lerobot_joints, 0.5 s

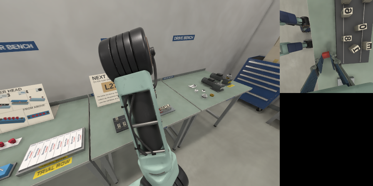R joints -18 22 -47 129 28 38 32, 364 -143 42, 1 0 -100, 99 15 1, 27. Torso joints 330. Base. Camera 0 95 633, 73 -37 -58, -45 -89 0
{"j1.pos": -18.5, "j2.pos": 22.4, "j3.pos": -47.3, "j4.pos": 129.4, "j5.pos": 27.9, "j6.pos": 37.6, "j7.pos": 32.2, "grip.pos": 20, "t1.pos": 330.4, "forward.pos": 0.0, "left.pos": 0.0, "turn_left.pos": 0.0}

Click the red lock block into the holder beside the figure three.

{"j1.pos": -17.5, "j2.pos": 17.0, "j3.pos": -49.1, "j4.pos": 122.9, "j5.pos": 17.8, "j6.pos": 46.6, "j7.pos": 13.9, "grip.pos": 13, "t1.pos": 330.8, "forward.pos": -0.1, "left.pos": 0.1, "turn_left.pos": 0.0}
